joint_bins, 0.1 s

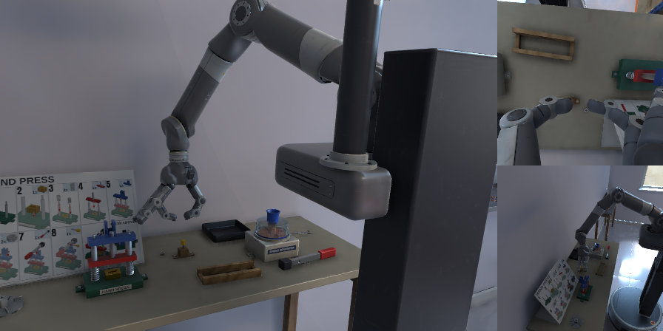R joints -19 58 8 88 -15 52 -82, 553 252 147, -20 2 -98, -4 100 3, 23, tips 0 -24 158, 30 125 157, 0 22 160, -30 123 159. Torso joints 979. Base. Camera -539 572 558, 88 -44 -20, -43 -90 5

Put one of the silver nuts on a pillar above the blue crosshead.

128 130 129 125 123 127 119 38 128 128 128 128 128 128 128 128 128 128 128 128 128 128 128 128
